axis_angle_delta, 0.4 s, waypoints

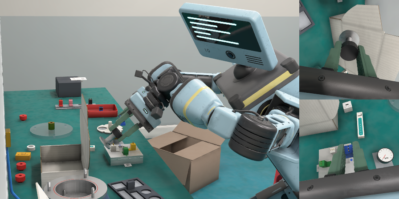R 587 49 130, 78 19 -60, 24 -97 0, 15. L 603 304 162, 76 8 -65, 65 -15 74, 29. Base. Camera 587 1679 659, -5 -96 -27, -100 4 3

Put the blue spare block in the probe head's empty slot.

right position: 0.1 2.6 -5.0; rotation: -0.75 0.38 -0.54 0.2; gripper: 1.0
left position: 0.0 -0.1 0.0; rotation: 0.00 -0.14 0.99 0.4; gripper: 0.0
base: 0.0 0.0 0.0
